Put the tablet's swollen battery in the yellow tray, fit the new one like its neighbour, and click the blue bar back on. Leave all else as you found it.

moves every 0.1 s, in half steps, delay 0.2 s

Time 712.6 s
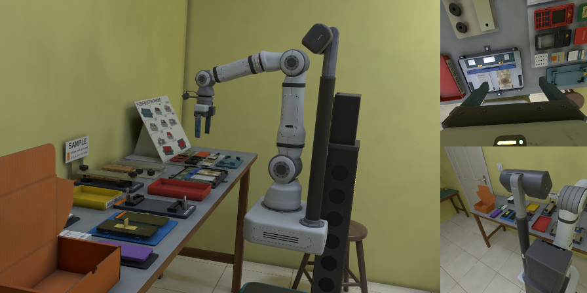C511 R487588736500600499530501595110e570507702

hold
B500500502
B500500506
B500500512
B500500521
B500500529
R499500498 B500500538
B500500546
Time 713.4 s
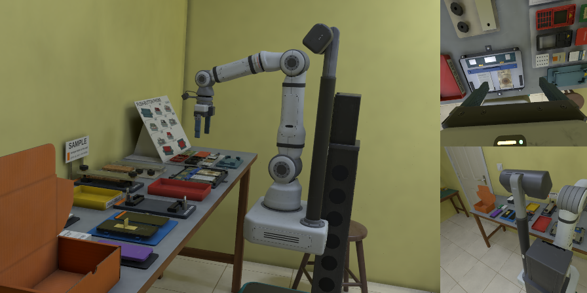C511 R487588735500600499528501596110e570507702

B501501553
B501501560
B501501567
B500501574
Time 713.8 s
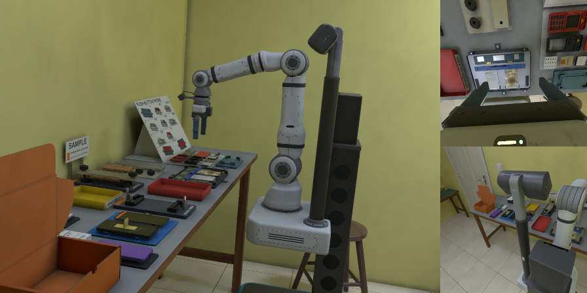C511 R484588726500600499520501598110e570507701

B500501581
R499500496 B500502587
B500502592
B501503599
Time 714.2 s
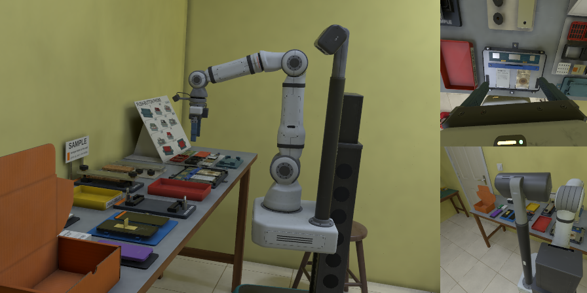C511 R481588712501600499506501600110e569507699

B501503605
B500502609
B501504611
R499502496500498500500 B500504613
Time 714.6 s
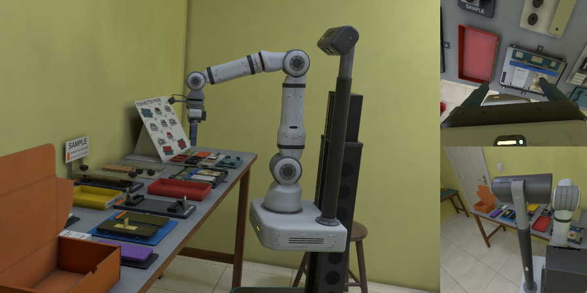C511 R480588691501600499486501599110e569507696

B499503617
B501507617
B500505617
B498503617
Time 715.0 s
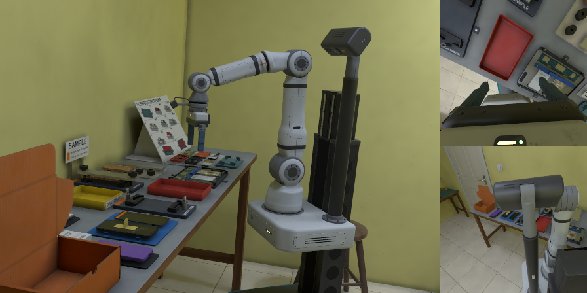C511 R485588667501600499462501592110e570507693

B501508613
B500506613
B500506614
B503509611
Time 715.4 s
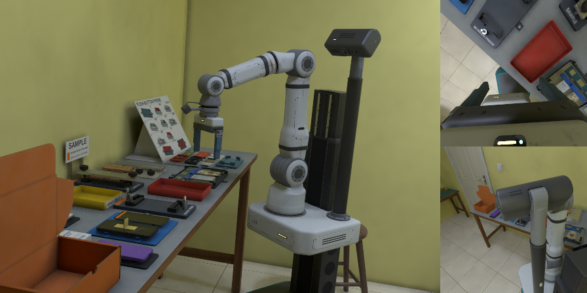C511 R496589639501600500439500579110e571507689

B499504603
B500507603
B500508599
R497500502 B497505597
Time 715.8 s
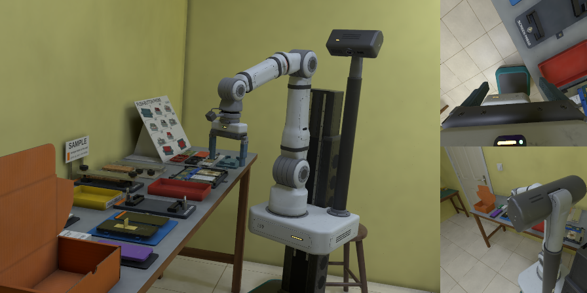C511 R514588621501600499420501560110e574507686

B499509595
B497508593
B496507591
B498511587
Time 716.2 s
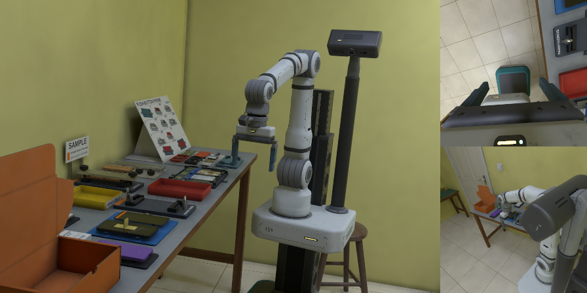C511 R534589603501600500408501539110e577507683

B497509585
B497510582
B499511577
B498510571
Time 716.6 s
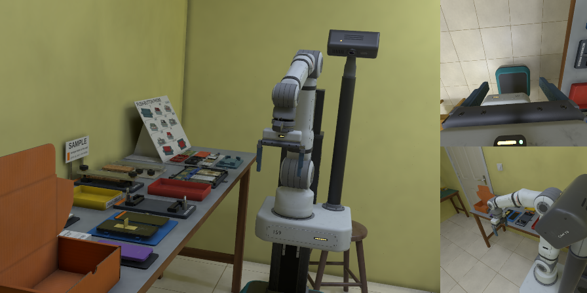C511 R552588597501600500402501521110e579507682

B499512566
B500512559
B499511554
R498498500500502500500 B500512546
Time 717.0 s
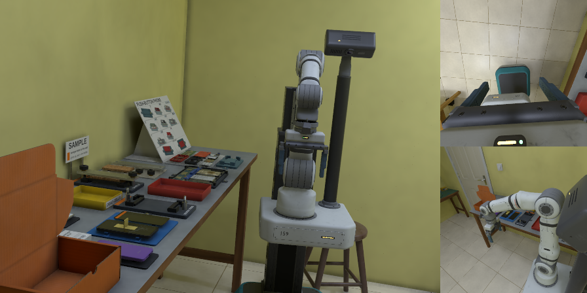C511 R568588593501600500400501505110e581507682

B500512539
R498500502 B501513533
R500502500 B502513525
hold
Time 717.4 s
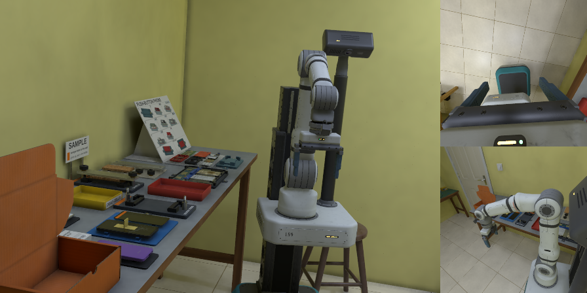C511 R578588592501600501400501496110e582507682

R498500500 B505513507
B511513495
B519512480
B527511459
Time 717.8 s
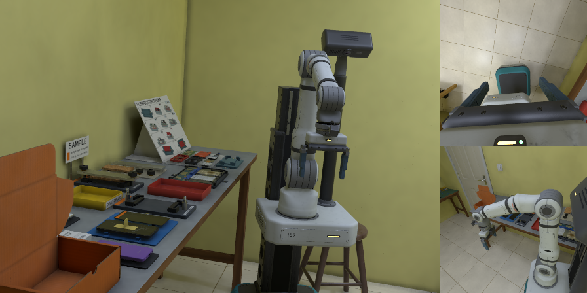C511 R582588592501600501400501492110e583507681

R498500498 B534510438
R498500498 B541508420
R498500498 B547506404
B552504392
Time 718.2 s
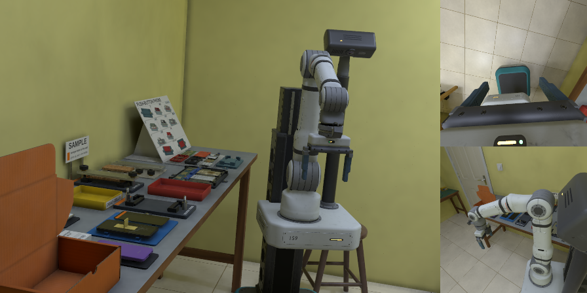C511 R581588583501600501400501494110e583507672

R498500500 B555501383
R498502500500502500500 B557499377
R498500500 B558497375
R498500500 B557495378
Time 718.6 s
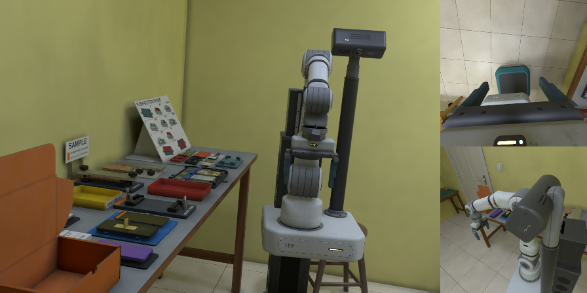C511 R564588564501600500400501509110e581507652

B555493383
B552491391
B550488405
B543488418
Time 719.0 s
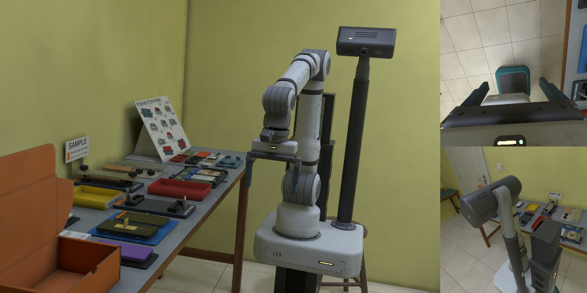C511 R536588548501600500406501533110e573507630

R505498502 B537487434
B531484459
R499500498500498500500 B522484474
R504498499 B515482490
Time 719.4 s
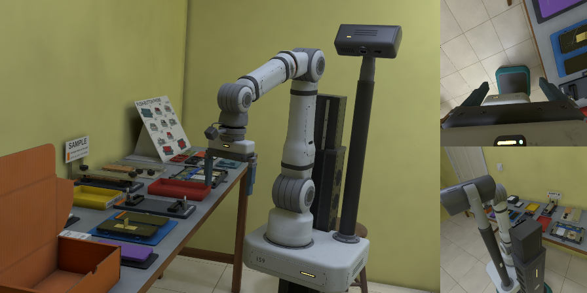C511 R509588542501600500416501554110e563507613

B508481503
hold
R504498502
hold
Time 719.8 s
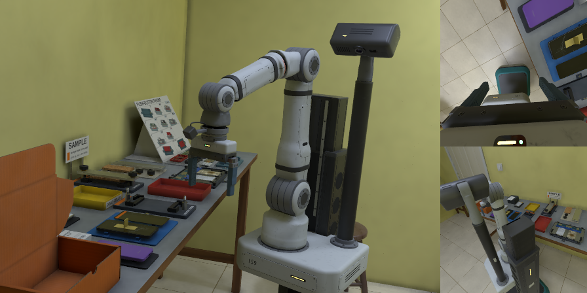C511 R501589540501600500419501558110e560507607

hold
hold
R497500520500502500472 B500500500
R495502542500506500500
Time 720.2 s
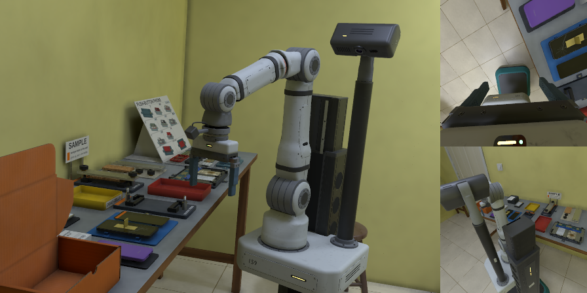C511 R502588540501600500419501558110e560507608

R495500575500512500500
R490504591500518500500
R487504608500520500500
R488502615501522502500
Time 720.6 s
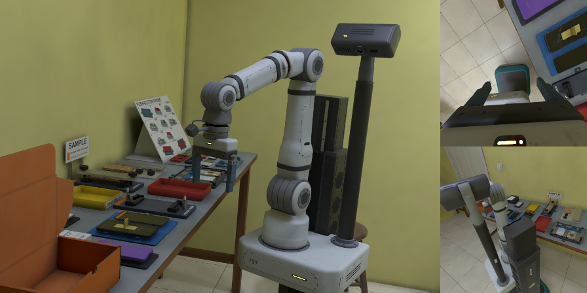C511 R501589549501600500421501562095e564507612

R487504614503522500500
R488504615503522500500
R489504607503522500500
R493502566
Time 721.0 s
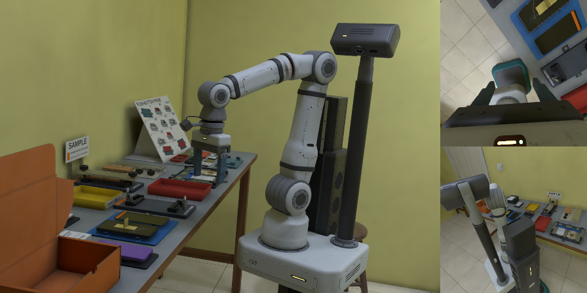C511 R498590571501600499432501573082e575509617

R496502524
R498500504
R500500500500500500500
hold
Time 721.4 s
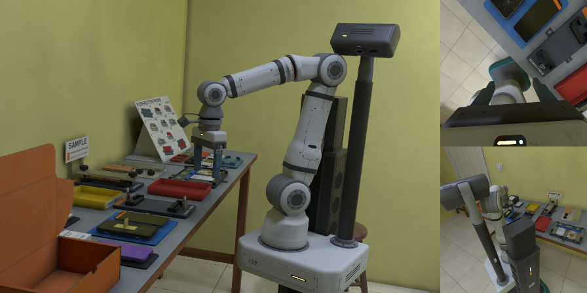C511 R496590586501600500439501579082e581509615

hold
R489500516500504500500
R477500536500506500500
R462500559500512500500
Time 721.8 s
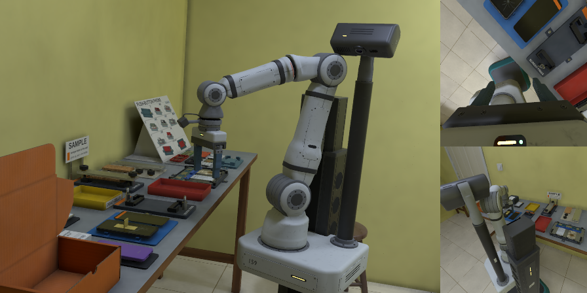C511 R496590586501600500440501580082e581509615

R450502576500516500500
R446502590503520500500
R445502596503520500500
R453502602501522502500
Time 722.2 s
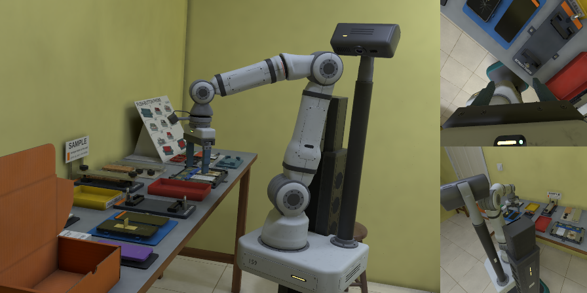C511 R487591600501600499448501585082e577508610

R459504607501522502500
R470504609503522500500
R476504610502522499500
R484504611502520499500
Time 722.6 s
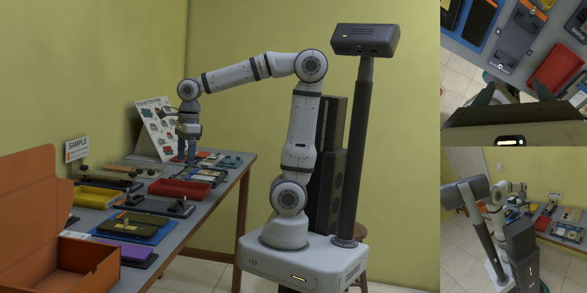C511 R478591621500600499462501592082e567507607

R491506613503520500500
R500504614501522502500
R502504614501522502500
R507504614503522500500
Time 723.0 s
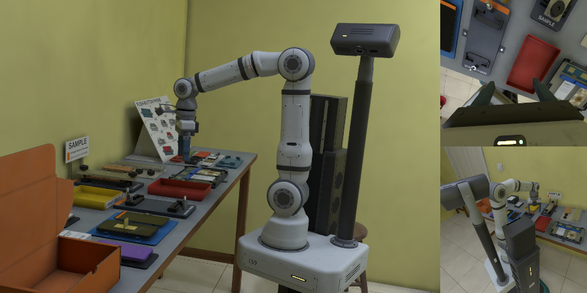C511 R475592645500600499476501597082e557507609

R511506613502522499500
R516506612502522499500
R516506612502522499500
R516504612503520500500
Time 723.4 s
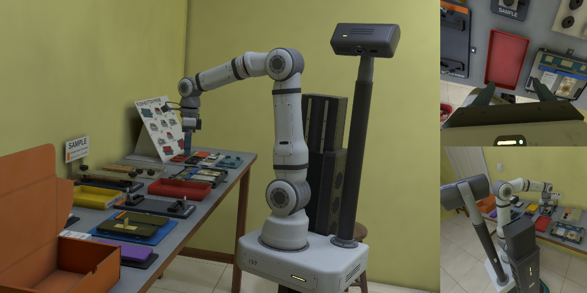C511 R477593669500600499493501600082e549508616

R516504612503520500500
R516506609502522499500
R513506606500522500500
R512512594501518502500
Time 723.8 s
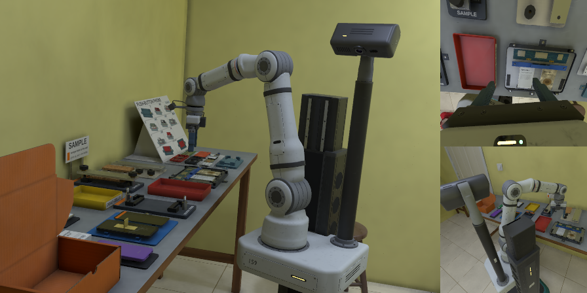C511 R480594693500600500508500600082e542510626

R511518577503514500500
R507526555502510499500
R502532536500506500500
R502530519
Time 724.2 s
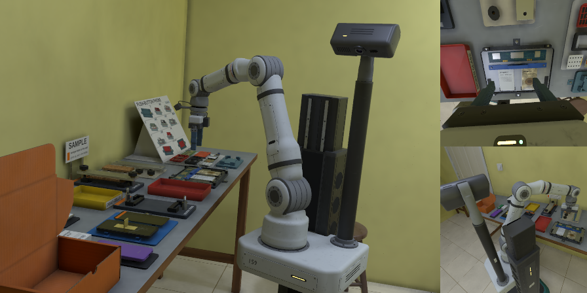C511 R482597711500600500521500598082e537515639

R501524507
R501516502
R500510500
R500506500
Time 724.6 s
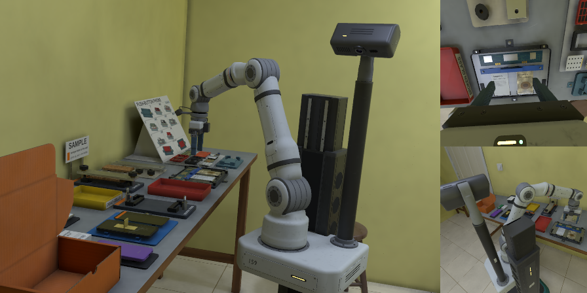C511 R482603715500600500522500597082e535517643

hold
hold
hold
R496514495
R492530493500502500500
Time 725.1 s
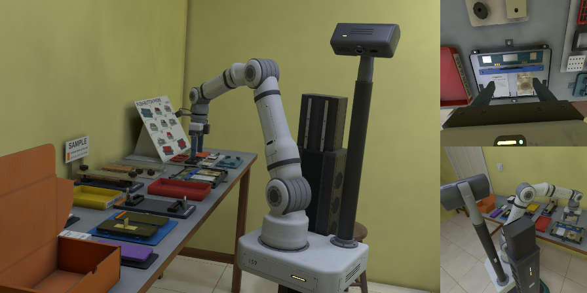C511 R483604715500600500522500597082e535517644

R490546493
R491556495499502498500
R493554498
R497546500
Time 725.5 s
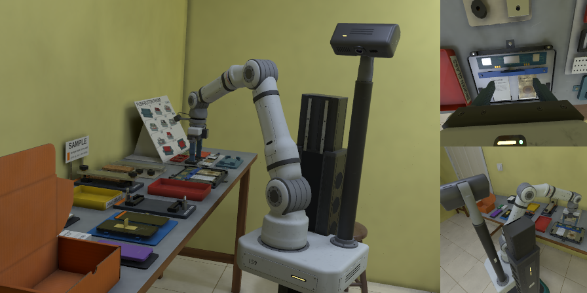C511 R481610714500600500523500597082e533518645

R500532500
R500524500
R500516500
R500510500
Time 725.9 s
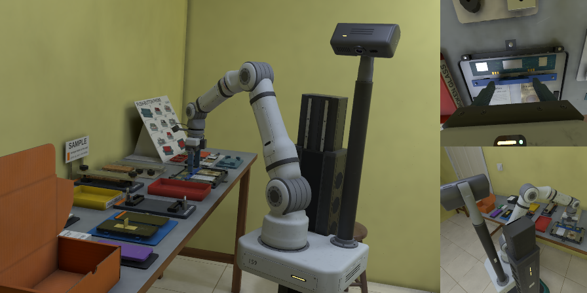C511 R480620714501600499524501597082e530520648

hold
hold
R500500500500500500460
R500500500500500500460
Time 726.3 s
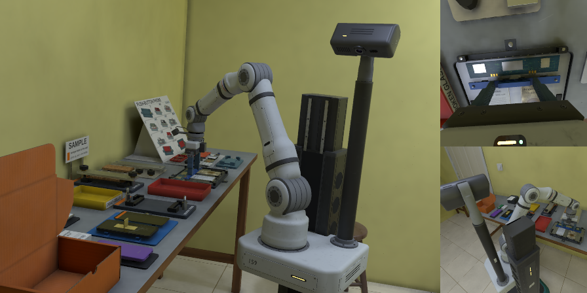C511 R480622714501600499524501597082e530521649

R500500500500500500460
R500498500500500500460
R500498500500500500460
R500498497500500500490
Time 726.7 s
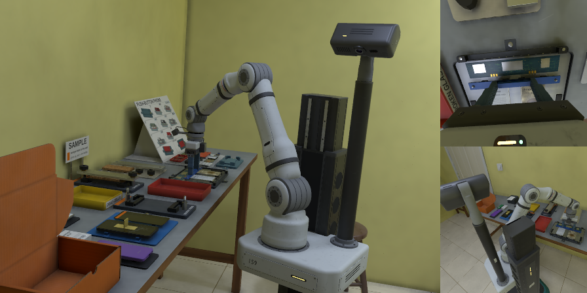C511 R480623714501600499524500597070e530521649

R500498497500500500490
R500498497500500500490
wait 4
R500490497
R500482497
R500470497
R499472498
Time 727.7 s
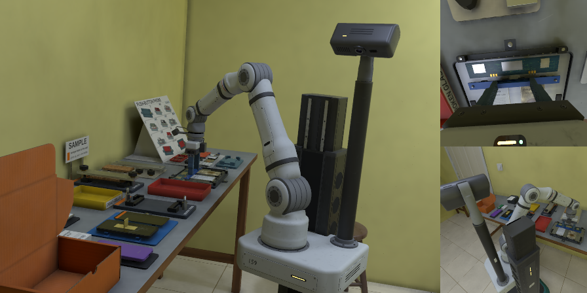C511 R480622714500600499524501597069e530521649

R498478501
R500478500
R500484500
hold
